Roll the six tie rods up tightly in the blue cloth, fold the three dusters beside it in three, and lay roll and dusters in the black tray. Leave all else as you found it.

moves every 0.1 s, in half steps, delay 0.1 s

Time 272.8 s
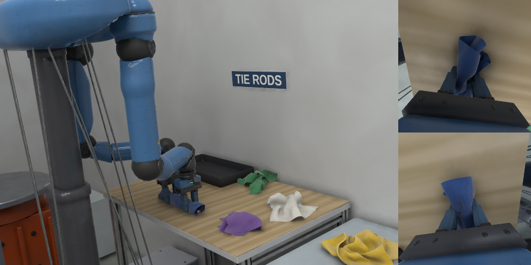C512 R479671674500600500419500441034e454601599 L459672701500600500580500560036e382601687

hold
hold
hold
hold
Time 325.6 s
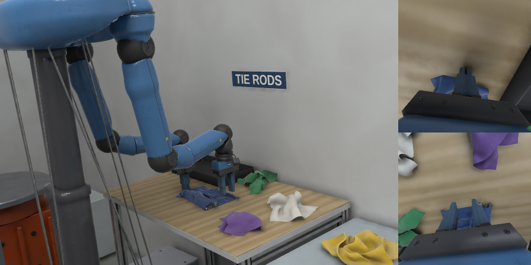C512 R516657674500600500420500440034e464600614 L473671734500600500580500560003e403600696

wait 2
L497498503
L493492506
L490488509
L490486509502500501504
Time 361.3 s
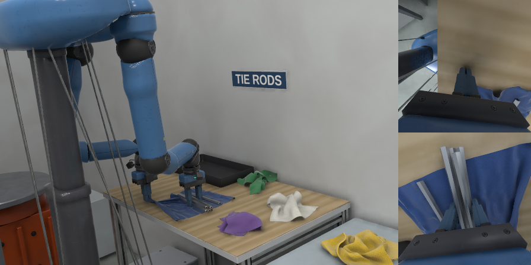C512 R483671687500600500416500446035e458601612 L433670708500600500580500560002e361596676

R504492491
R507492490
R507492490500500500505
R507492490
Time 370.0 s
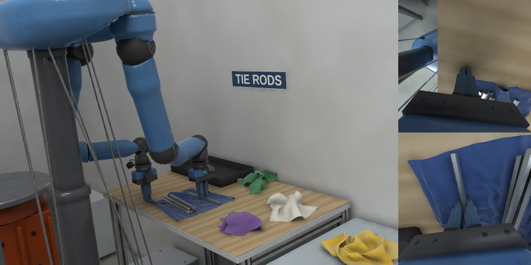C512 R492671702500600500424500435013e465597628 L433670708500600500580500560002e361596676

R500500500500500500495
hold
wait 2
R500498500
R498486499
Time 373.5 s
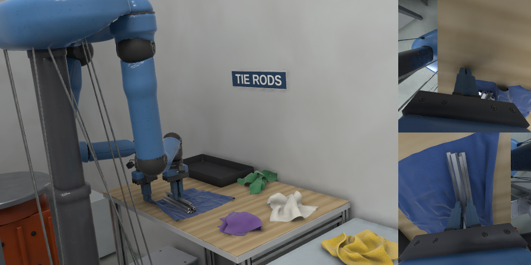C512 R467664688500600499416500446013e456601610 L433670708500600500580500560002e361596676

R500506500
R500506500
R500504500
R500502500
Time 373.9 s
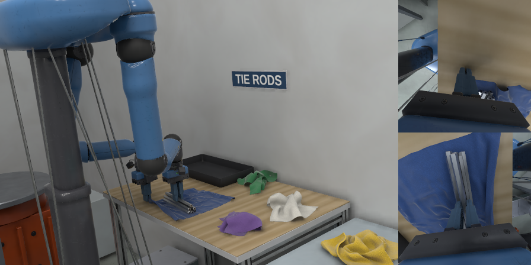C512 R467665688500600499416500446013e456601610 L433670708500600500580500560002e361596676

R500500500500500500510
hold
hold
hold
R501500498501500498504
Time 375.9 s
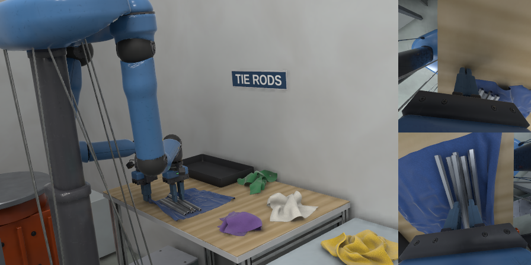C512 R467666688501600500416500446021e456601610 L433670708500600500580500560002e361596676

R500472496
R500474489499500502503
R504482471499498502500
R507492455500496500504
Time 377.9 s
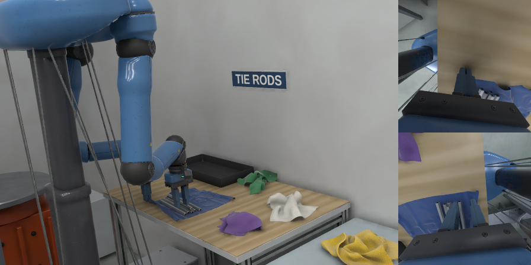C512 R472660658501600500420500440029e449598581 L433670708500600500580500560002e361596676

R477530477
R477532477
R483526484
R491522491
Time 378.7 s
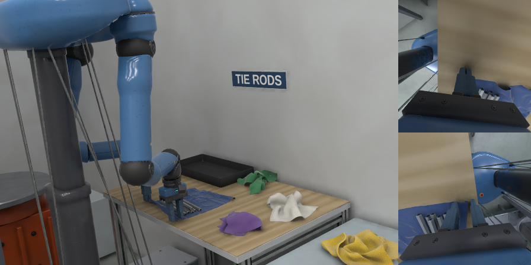C512 R467671652501600500420500440029e449597575 L433670708500600500580500560002e361596676

hold
R500506500499500502496
R502506501
R502506501500500500492
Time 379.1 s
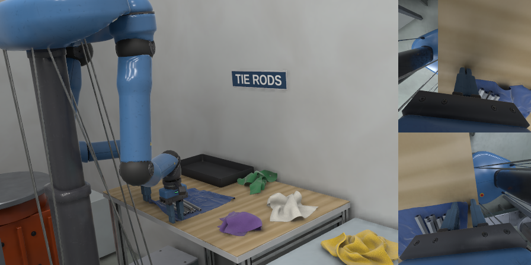C512 R467672652500600500420500440028e449597576 L433670707500600500580500560002e361596676

R504506502
R502506501499500502496
R504506502
R502506501499500502496
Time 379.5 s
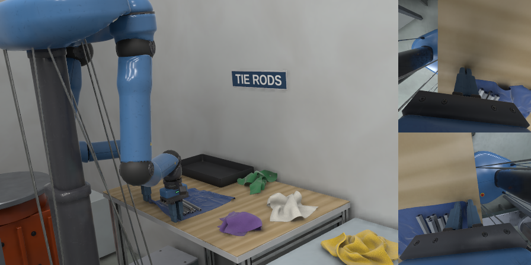C512 R467672653501600500420501440016e449597576 L433670708500600500580500560002e361596676

R504506502
R504506502499500502497
R504506502
R504506502500500500497
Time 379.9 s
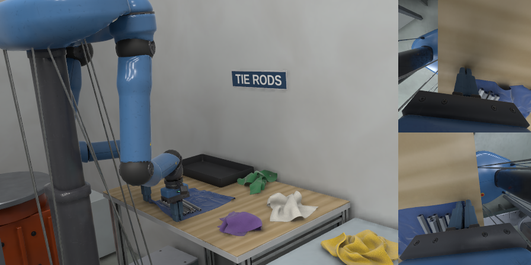C512 R468672653500600500420500440009e449597577 L433670707500600500580500560002e361596676

hold
R502506501
R504506502
R505506502
hold
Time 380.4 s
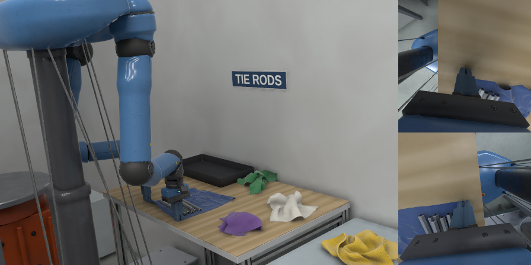C512 R468672653500600500420500440005e449597578 L433670707500600500580500560002e361596676

hold
hold
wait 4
R503496499 L502494501
R503484499 L504488502
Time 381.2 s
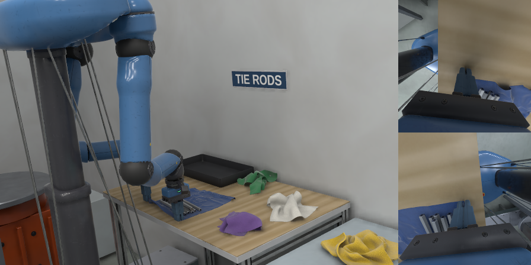C512 R469672654500600500420500440005e449597578 L433670707500600500580500560002e361596676

R502476501500500500495 L506484501
R504476502 L508484501
R507478503 L507484503
R511480505 L510482507
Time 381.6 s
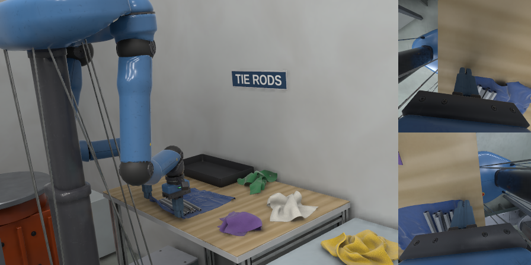C512 R470668654500600500420500440002e448597577 L434667708500600500580500560002e362596676

R514482508 L514482508
R514484508 L515486506
R508492506 L509492504
R504498502
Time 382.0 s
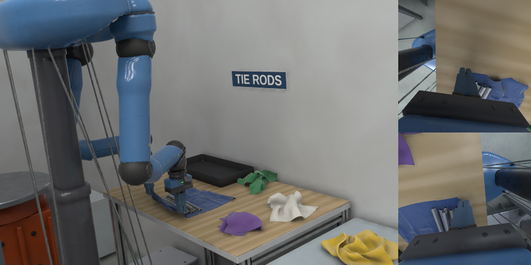C512 R472664655500600500420500440002e448598579 L437663709500600500580500560002e364597677

hold
hold
R506498505 L508498508
R517496512 L516496514
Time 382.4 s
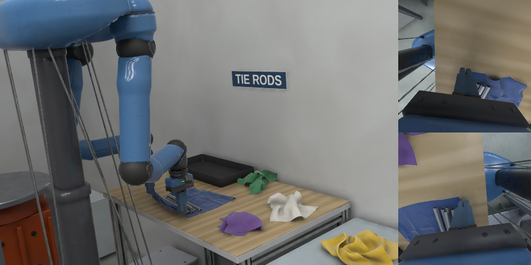C512 R473663656500600500420500440002e448598580 L437663709500600500580500560002e364597677

R522494514 L521496516
R522496514 L522498519
R520498513 L521500518
R518500513 L518500514
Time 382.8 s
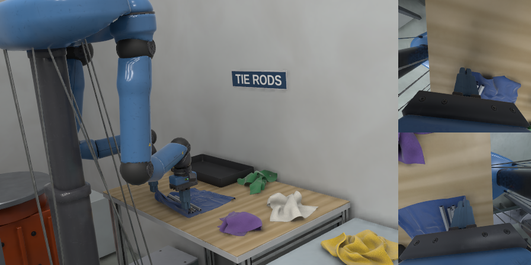C512 R477663658500600500420500440002e448599584 L441662713500600500580500560002e369598679

R518502513 L518502513
R517504512 L518504513
R518504513 L517504512
R518504513 L518504513
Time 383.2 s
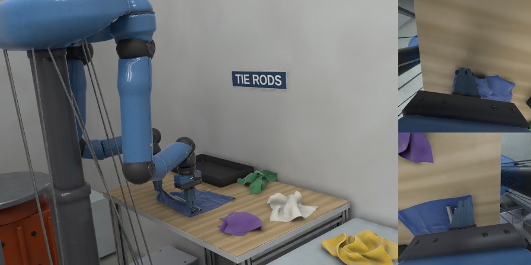C512 R481663661500600500420500440002e449600588 L445663716500600500580500560002e374600681

R518504513 L518506513
R517504512 L517504512
L508502506
R502500501
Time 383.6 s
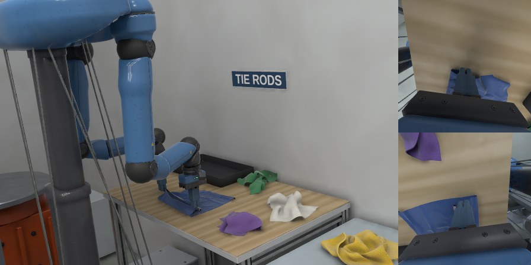C512 R485664664500600500420500440002e450600592 L449664718500600500580500560002e378600683

hold
hold
hold
hold
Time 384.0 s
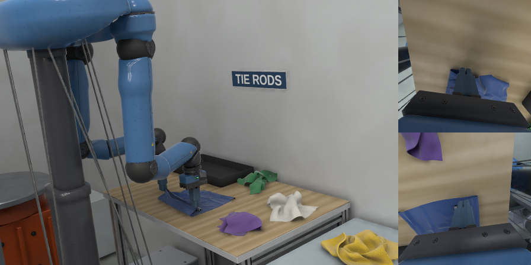C512 R485664664500600500420500440002e450600592 L450664719500600500580500560002e378600683

R501494503 L502494501
R503488503 L504488502
R504486502 L504486502
R504486502 L504486502
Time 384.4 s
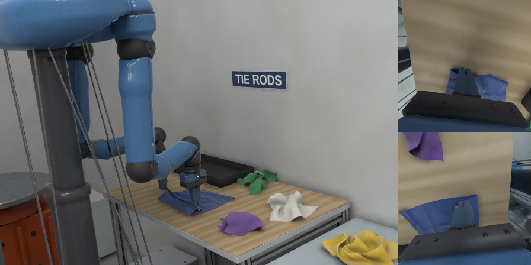C512 R485663664500600500420500440002e450600593 L450663719500600500580500560002e379600683

R503486503 L503486503
R505488504 L505488504
R508492506 L508492506
R512494508 L512494508
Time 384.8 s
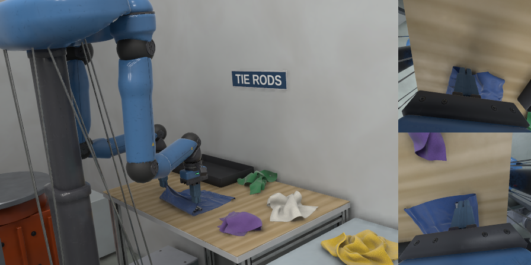C512 R486660665500600500420500440002e450600593 L451660720500600500580500560002e379600683

R512498508 L512498508
R512502508 L512502508
R512502508 L512502508
R511502505 L510502507
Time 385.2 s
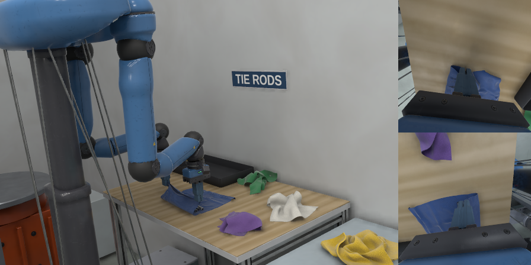C512 R489660667500600500420500440002e451601596 L454660721500600500580500560002e382601685

R507502503 L506500505
hold
hold
hold
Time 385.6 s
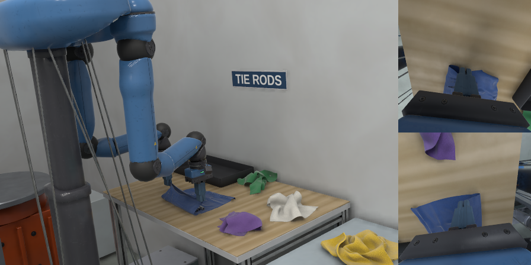C512 R491660668500600500420500440002e452601597 L455660722500600500580500560002e384601686

R501506503 L502506501
R505512504 L507514503
R508514506 L509516504
R508516506 L509514504
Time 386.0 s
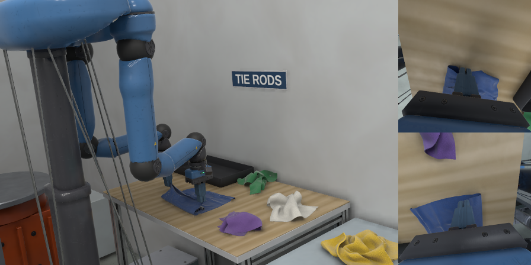C512 R491661668500600500420500440002e452601598 L456661723500600500580500560002e385601686

R506516505 L509514504
R506514505500500500514 L507512503500500500514
L504508502
hold
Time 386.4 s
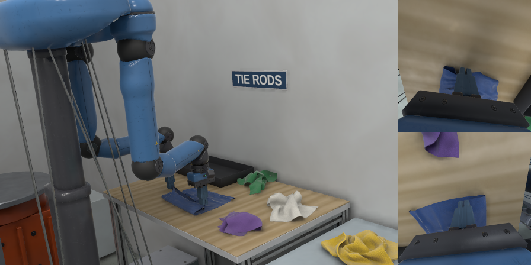C512 R493665669500600500420500440002e453601600 L458665724500600500580500560002e387601687

hold
hold
R500500500
hold
hold
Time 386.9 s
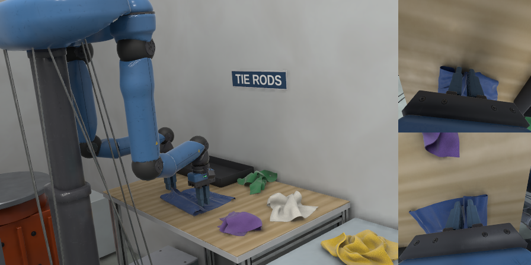C512 R493665669500600500420500440016e453601600 L458665724500600500580500560016e387601687

hold
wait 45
R503484497500500500503 L498484504500500500503
R508470497500500500505 L499472508500500500505
R516470507 L509470510
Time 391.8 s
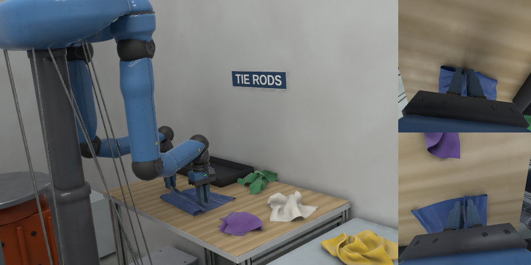C512 R493664669500600500420500440016e453601600 L457664724500600500580500560016e387601687

R525476522500500500507 L522476510500500500507
R535484540 L537484510
R542492554498500499503 L550492511
R546496560 L554496511
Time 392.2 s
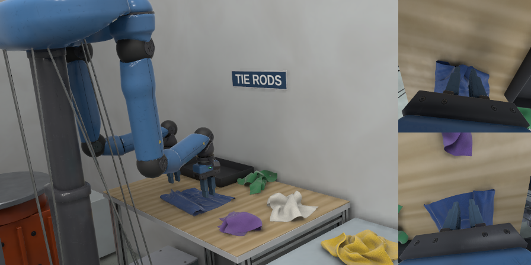C512 R500658675500600500420500440026e457601606 L463658726500600500580500560023e391601689

R546496560500500500500 L553496508498500499504
R545496557 L551496508
R542498554 L550498507
R534506548 L546506505
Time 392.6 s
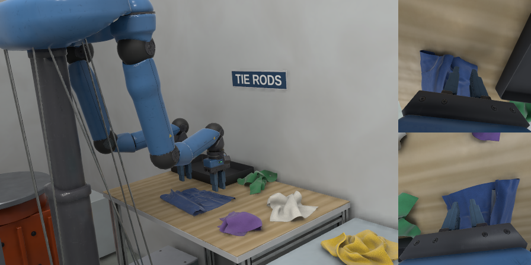C512 R510658689500600499420500440026e466599620 L475658729500600499580500560027e401600694

R525514542500500500503 L540514503
R519518535 L532518501
R514516528 L526518501
R506510516 L515510500
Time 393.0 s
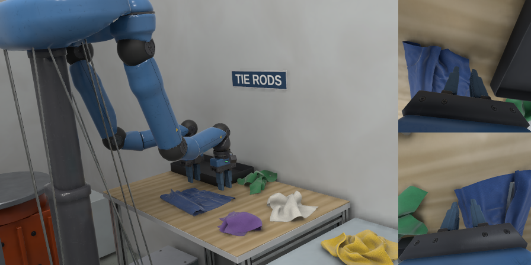C512 R515661697500600499420499440029e472595630 L484661729500600499580500560027e410598697

hold
hold
hold
hold
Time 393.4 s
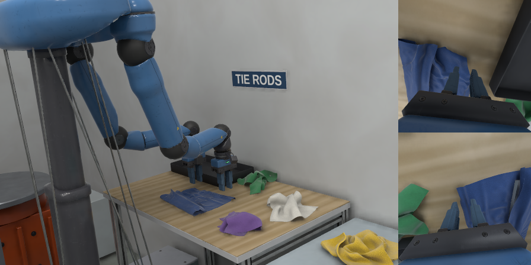C512 R516662699500600499420500440029e473595632 L485662729500600500580500560027e411598698

hold
hold
R501514498 L500514500
R501526498 L500528500
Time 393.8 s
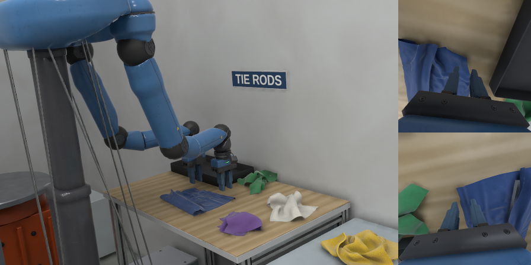C512 R516662699500600499420500440029e473595632 L485662729500600500580500560027e411598698

R502532501 L501532498
R502532501 L501532498
R501526498 L500526500
R500518500 L500518500
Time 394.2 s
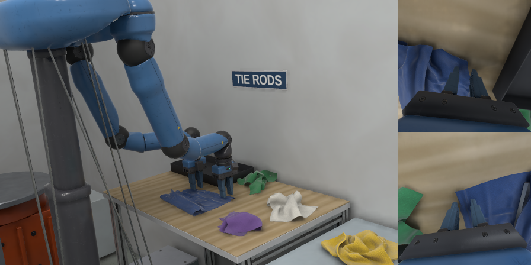C512 R516670699500600499420499440029e474594633 L485670729500600499580500560027e412597698

R500514500 L500514500
R500512500 L500512500
L500508500
R500506500500500500496 L498506499500500500497
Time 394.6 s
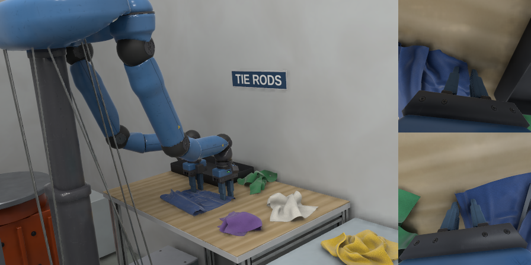C512 R516672699500600499420500440029e475594634 L485672729500600500580500560027e413597699

R498506499
R497506497500500500492 L496506498500500500494
L495506496
R495506496500500500490 L494506495
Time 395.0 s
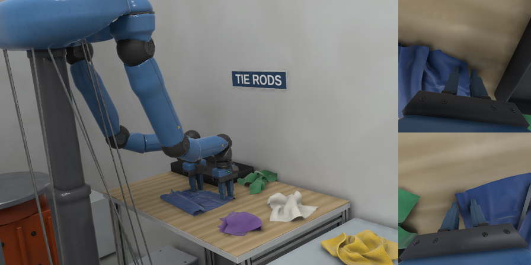C512 R516672698500600500420500440024e475594633 L485672729500600500580500560022e413597698

R495506496500500500496 L495506498500500500496
R495506496500500500494 L495506498
L496506498500500500496
R496506498500500500497 L495506496
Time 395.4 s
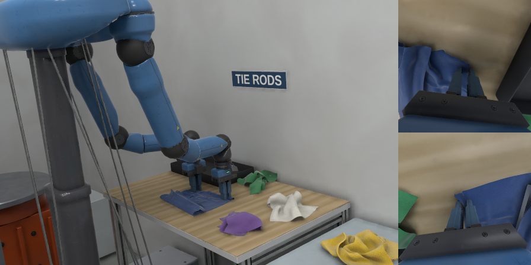C512 R515672698500600500420500440012e474594633 L484672728500600500580500560013e412598698

R495506496 L495506496500500500496
R495506496500500500497
R495506496 L496506498498500499497
R495506496 L495506498
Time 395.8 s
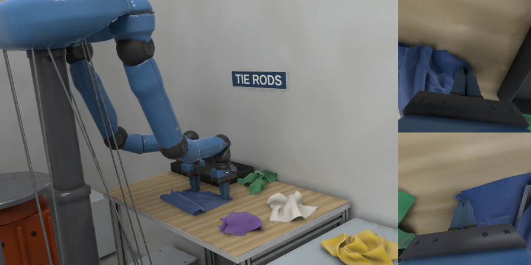C512 R514672697500600500420500440003e473595632 L484672728500600500580500560003e411598697

R495506496 L495506498500500500497
R495506496 L493506497
R495506496
L495506498499500502504
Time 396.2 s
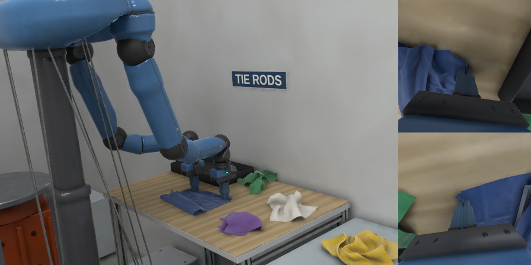C512 R514672697500600500420500440003e473595631 L483672728501600500580499560002e410598697

hold
hold
hold
hold
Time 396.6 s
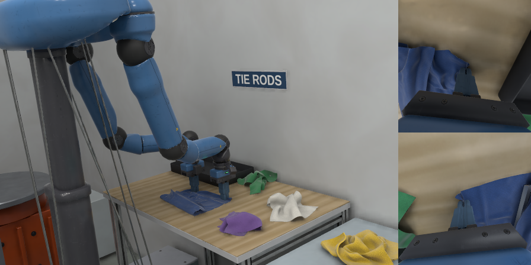C512 R514672697500600500420500440003e473595631 L483672727500600500580500560002e410598697

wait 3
R497494497 L505496504
R497482497 L510486511
R499470497 L513474515
R495466496 L512468512
